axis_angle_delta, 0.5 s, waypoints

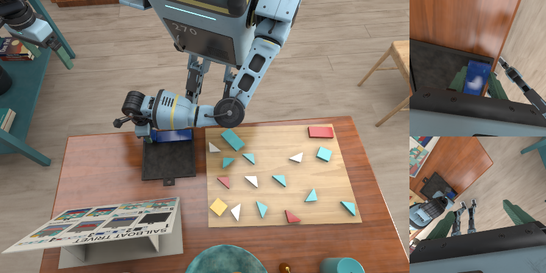R 461 -294 408, 0 0 -100, 0 -100 0, 110. L 434 -81 49, 0 0 -100, -88 -47 0, 47. Camera 748 328 918, -40 -20 -89, -41 91 -2

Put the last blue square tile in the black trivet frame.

left position: 0.0 0.0 -1.0; rotation: 0.79 -0.20 -0.58 0.9; gripper: 4.2
